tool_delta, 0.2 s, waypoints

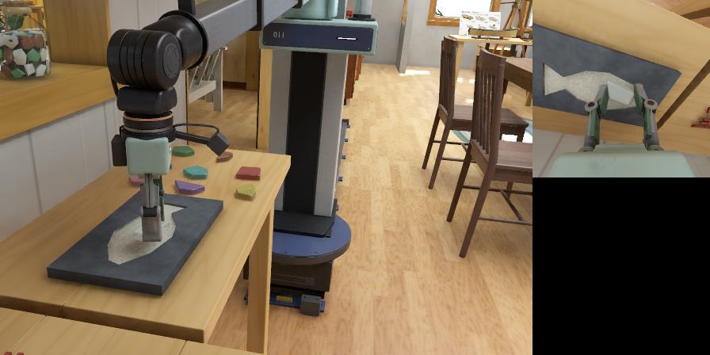R -148 305 593, 0 100 0, 13 0 -99, 41. Camera 357, 1 36 93, 100 -4 0

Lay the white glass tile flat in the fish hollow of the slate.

R499502507500500500487
